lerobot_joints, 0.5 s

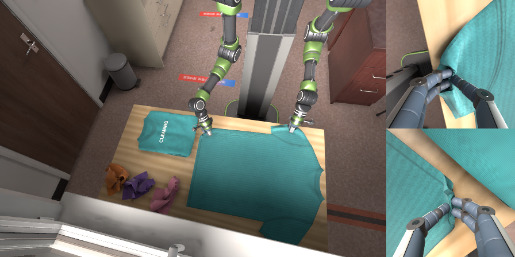R joints 23 -13 93 40 -69 101, 394 -285 798, 0 0 -100, -71 -70 0, 1, tips 0 -9 146, 12 10 146, -12 8 147. L joints 0 -33 107 15 -35 158, 294 204 798, 1 0 -100, 97 -23 1, 0, tips 0 8 146, 12 -6 147, -12 -8 146. Torso joints 745. Base. Camera 950 -108 2022, -41 -19 -89, -21 97 -11
{"right_j1.pos": 23.4, "right_j2.pos": -12.6, "right_j3.pos": 93.5, "right_j4.pos": 39.8, "right_j5.pos": -69.1, "right_j6.pos": 101.1, "right_grip.pos": 1, "right_thumb_x.pos": 0.0, "right_thumb_y.pos": -9.2, "right_thumb_z.pos": 146.0, "right_index_x.pos": 11.5, "right_index_y.pos": 10.4, "right_index_z.pos": 146.3, "right_middle_x.pos": -11.5, "right_middle_y.pos": 8.1, "right_middle_z.pos": 146.8, "left_j1.pos": -0.5, "left_j2.pos": -33.4, "left_j3.pos": 107.1, "left_j4.pos": 14.5, "left_j5.pos": -34.6, "left_j6.pos": 157.9, "left_grip.pos": 0, "left_thumb_x.pos": 0.0, "left_thumb_y.pos": 8.2, "left_thumb_z.pos": 145.9, "left_index_x.pos": 11.5, "left_index_y.pos": -6.3, "left_index_z.pos": 146.7, "left_middle_x.pos": -11.5, "left_middle_y.pos": -7.6, "left_middle_z.pos": 146.5, "t1.pos": 745.2, "forward.pos": 0.0, "left.pos": 0.0, "turn_left.pos": 0.0}

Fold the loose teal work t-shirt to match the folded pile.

{"right_j1.pos": 23.4, "right_j2.pos": -12.5, "right_j3.pos": 93.1, "right_j4.pos": 39.6, "right_j5.pos": -69.0, "right_j6.pos": 101.1, "right_grip.pos": 0, "right_thumb_x.pos": 0.0, "right_thumb_y.pos": -9.5, "right_thumb_z.pos": 144.9, "right_index_x.pos": 11.5, "right_index_y.pos": 1.8, "right_index_z.pos": 146.7, "right_middle_x.pos": -11.5, "right_middle_y.pos": 0.3, "right_middle_z.pos": 147.1, "left_j1.pos": -0.5, "left_j2.pos": -33.3, "left_j3.pos": 106.8, "left_j4.pos": 14.5, "left_j5.pos": -34.7, "left_j6.pos": 157.9, "left_grip.pos": 0, "left_thumb_x.pos": 0.0, "left_thumb_y.pos": -5.1, "left_thumb_z.pos": 139.2, "left_index_x.pos": 11.5, "left_index_y.pos": 6.9, "left_index_z.pos": 141.9, "left_middle_x.pos": -11.5, "left_middle_y.pos": 5.1, "left_middle_z.pos": 142.1, "t1.pos": 744.6, "forward.pos": -0.1, "left.pos": -0.1, "turn_left.pos": 0.0}
